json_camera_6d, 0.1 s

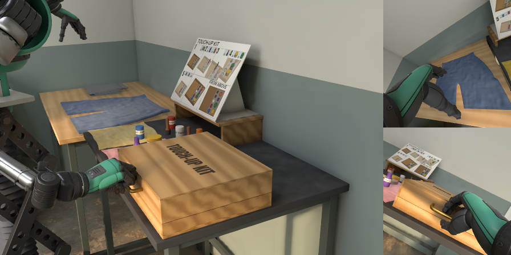R -172 148 971, 43 51 74, 63 -76 15, 17, tips 15 30 124, 23 63 125, 6 61 125, -10 40 66, -21 39 60. L -533 -403 1682, 4 95 31, -67 25 -70, 96, tips 15 12 123, 21 -106 124, 4 -106 125, -13 -107 122, -28 -104 102. Base. Camera 509, -3 -95 -31
{"right": {"position": [-0.172, 0.148, 0.971], "rotation": [-0.643, -0.403, 0.651, 0.632, -0.759, 0.154], "gripper": 0.017, "thumb": [0.015, 0.030, 0.124], "index": [0.023, 0.063, 0.125], "middle": [0.006, 0.061, 0.125], "ring": [-0.010, 0.040, 0.066], "little": [-0.021, 0.039, 0.060]}, "left": {"position": [-0.533, -0.403, 1.682], "rotation": [0.740, 0.185, -0.647, -0.672, 0.255, -0.696], "gripper": 0.096, "thumb": [0.015, 0.012, 0.123], "index": [0.021, -0.106, 0.124], "middle": [0.004, -0.106, 0.125], "ring": [-0.013, -0.107, 0.122], "little": [-0.028, -0.104, 0.102]}, "base": [0.000, 0.000, 0.000]}

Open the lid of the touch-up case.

{"right": {"position": [-0.170, 0.150, 0.973], "rotation": [-0.643, -0.404, 0.650, 0.634, -0.758, 0.157], "gripper": 0.011, "thumb": [0.015, 0.034, 0.124], "index": [0.023, 0.059, 0.125], "middle": [0.006, 0.058, 0.125], "ring": [-0.010, 0.040, 0.066], "little": [-0.021, 0.039, 0.060]}, "left": {"position": [-0.533, -0.403, 1.682], "rotation": [0.740, 0.186, -0.647, -0.672, 0.254, -0.696], "gripper": 0.096, "thumb": [0.015, 0.012, 0.123], "index": [0.021, -0.106, 0.124], "middle": [0.004, -0.106, 0.125], "ring": [-0.013, -0.107, 0.122], "little": [-0.028, -0.104, 0.102]}, "base": [0.000, 0.000, 0.000]}
